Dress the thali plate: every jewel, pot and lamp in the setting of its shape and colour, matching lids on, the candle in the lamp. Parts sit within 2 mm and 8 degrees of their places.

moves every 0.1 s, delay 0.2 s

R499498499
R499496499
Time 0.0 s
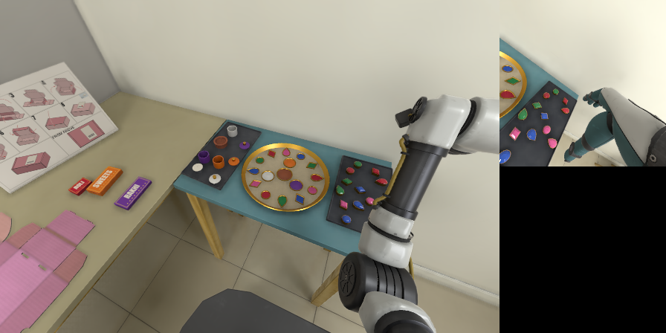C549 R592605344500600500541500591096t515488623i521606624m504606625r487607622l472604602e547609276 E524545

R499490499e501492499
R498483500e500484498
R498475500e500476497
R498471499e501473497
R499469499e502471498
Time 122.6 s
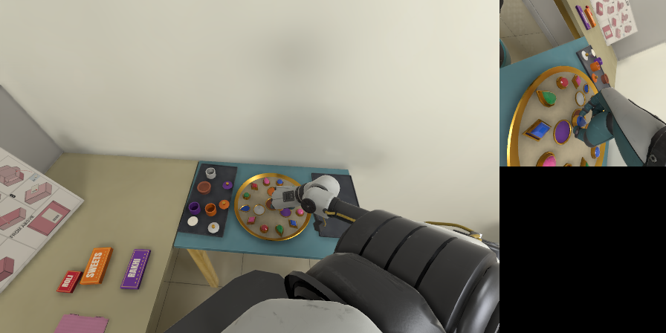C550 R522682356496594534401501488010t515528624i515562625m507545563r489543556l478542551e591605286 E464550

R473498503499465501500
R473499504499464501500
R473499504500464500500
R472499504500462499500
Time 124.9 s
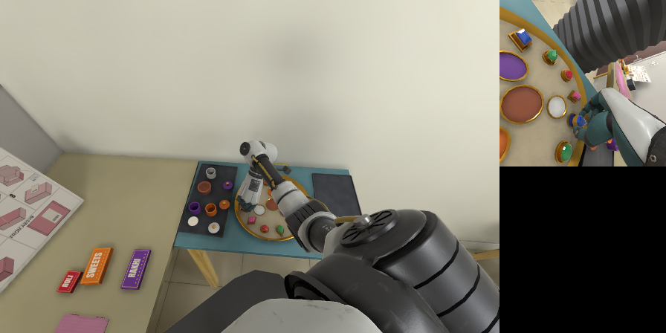C550 R493686359466594504488500401010t515528624i515562625m507545563r489543556l478542551e533623309 E464550

R501501498
R502503498
R502504498
R501504498
R500504498
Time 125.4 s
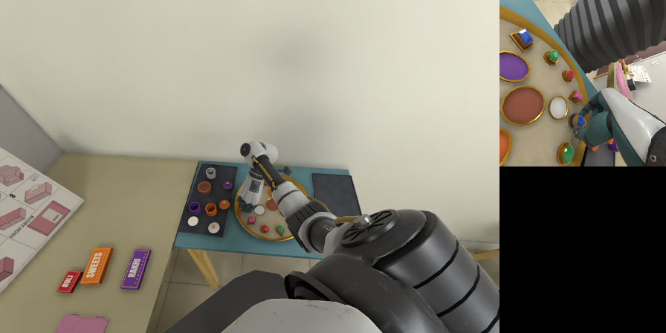C550 R494687359466594504488500401010t515528624i515562625m507545563r489543556l478542551e533623309 E464550

R499503499
R500501499501500500500
R500500499
hold
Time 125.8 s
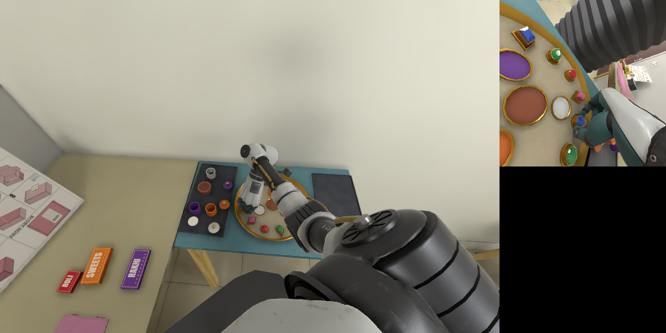C550 R494689359466594504488500401010t515528624i515562625m507545563r489543556l478542551e532623309 E464550

hold
R500499499t500507499i501494499
Rt500501500i500499500
Rt500498500i500502500
R499498499t500496500i500504500
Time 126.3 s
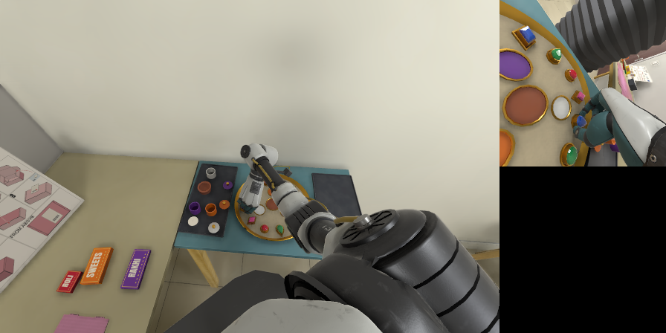C550 R494689359466594504488500401011t515528624i515563625m507545563r489543556l478542551e532623309 E464550

R499495499t500491500i500510500m500500502r500499502l500499501
R499490499t500485500i500517500m500498504r500499504l501498503
R499485499t500490500i500513500m500498508l501498506
R497483498499501499500i500506500m500499507r500499506l501499503
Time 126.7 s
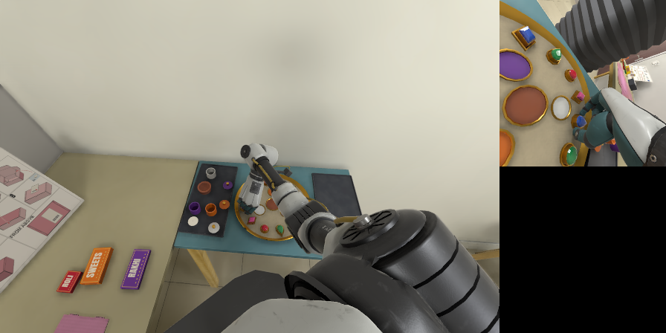C550 R494688359466594504488500401021t515522624i515570625m507545564r490542557l478542552e533624309 E464550

R489485497499505497500m499500506l500500502
R479488497499509494500r500500503l500500502
R462490496498514490500m500500502r500500502
R449491495496518487500r500500502
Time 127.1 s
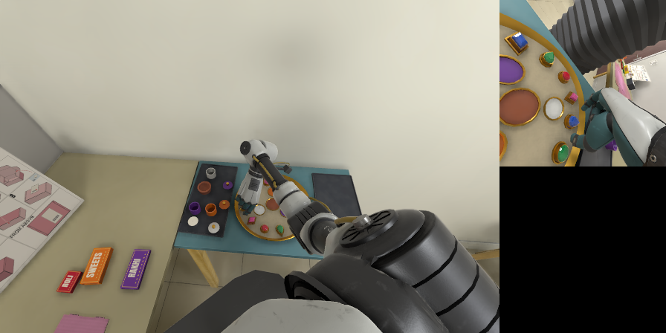C550 R492683358469595505484500401033t515514624i515579625m506543572r490541563l478540556e532624308 E464550

R440491494495522485500l501500501
R440493495494523484500r500500502l501500501
R447495496494520487500
R459498497495516490500l500499501
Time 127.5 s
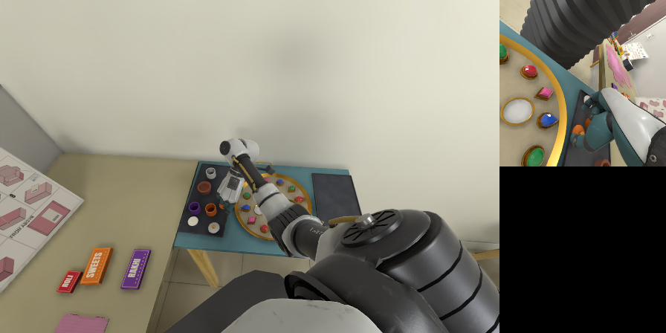C550 R474681357486599505461499408033t515514624i515579625m507543574r490541565l478540558e514623307 E464550

R476500497497510494500
R487500498499506497500
hold
hold
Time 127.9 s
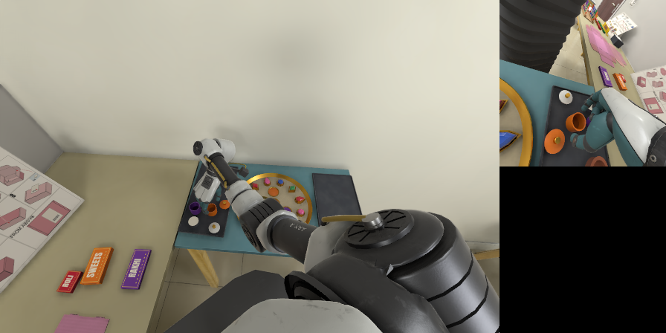C550 R461680356500600500444500417033t515514624i515579625m507543574r490541566l478539559e504619308 E464550

hold
hold
R500501499
R500504499500499500500
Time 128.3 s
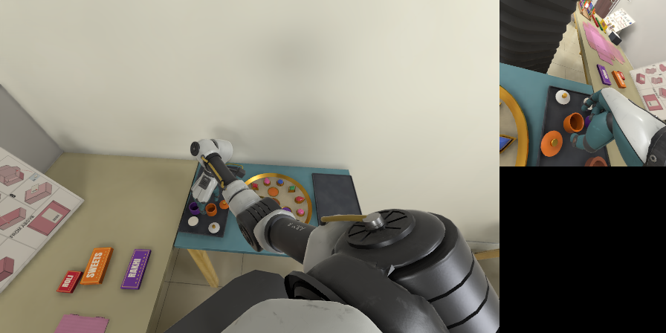C550 R460681356500600500443500418033t515514624i515579625m507543574r490541566l478539559e504619308 E464550

R500507499
R499508498
R499507498
R500506499500500500500
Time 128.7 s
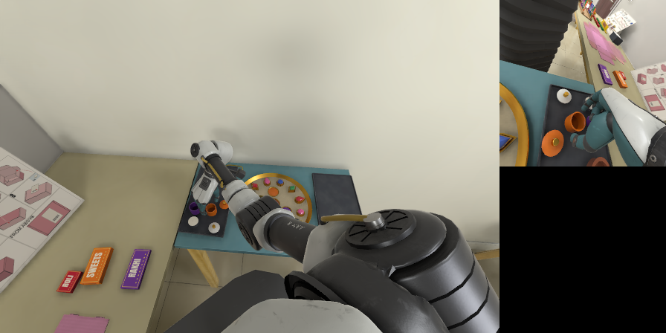C550 R460683356500600500444500417033t515514624i515579625m507543574r490541566l478539559e503618309 E464550

hold
hold
hold
R500499498t500505500i500495500
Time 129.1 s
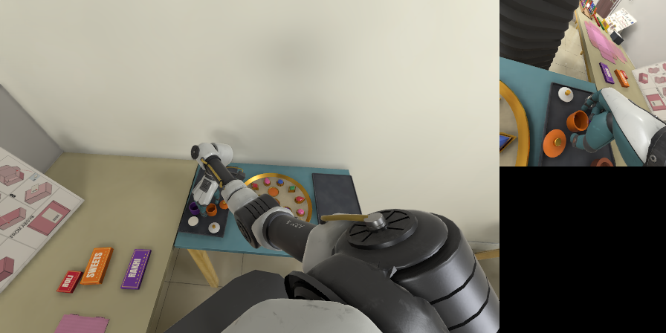C550 R460685356500600500444500417033t515514624i515579625m507543574r490541566l478539559e503617310 E464550

R500500498
Rt500505500i500495500
Rt500504500i500495500
Rt500504500i500495500
Ri500495500
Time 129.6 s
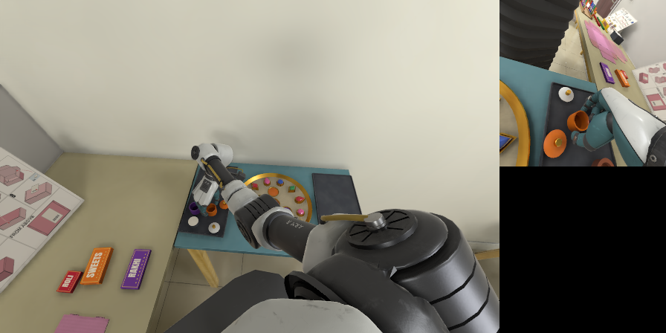C550 R460686356500600500444500417024t515519624i515574625m507543574r490541566l478539559e503617310 E464550

Rt500501500i500498500
Rt501507499i501493499m500500499r500500498l501500499
Rt501512498i501488497m500500497r500500497l501500497
R500498499t501514497i501486496
R500494499t501515497i502485496m500500497r500500497l501501497
R502488499500501500500i502486497m500500497r500500497l501501498
